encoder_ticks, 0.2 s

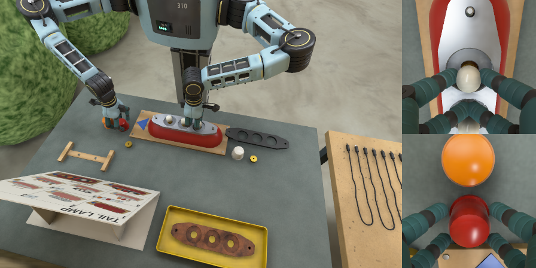R joints 97 46 -121 111 -96 64 64, 421 -184 856, 0 0 -100, -100 -1 0, 40, tips 19 -29 131, 19 28 131, -19 28 131, -19 -28 131. L joints 96 46 -110 121 -94 75 76, 386 140 913, 0 1 -100, 100 1 0, 17, tips 19 16 130, 19 -17 131, -19 -5 126, -19 5 127. Torso joints 716. Base. Camera 834 261 1570, -52 -11 -85, -23 97 1
3148,2577,672,3315,961,2777,2779,40,19,-29,131,19,28,131,-19,28,131,-19,-28,131,3145,2568,797,3422,978,2900,2909,17,19,16,130,19,-17,131,-19,-5,126,-19,5,127,716,0,0,2048

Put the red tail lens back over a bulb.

3149,2579,672,3319,959,2778,2781,40,19,-28,131,19,29,131,-19,28,131,-19,-27,131,3150,2572,801,3428,982,2903,2910,2,19,-9,118,19,21,107,-19,19,111,-19,-18,110,716,0,0,2048
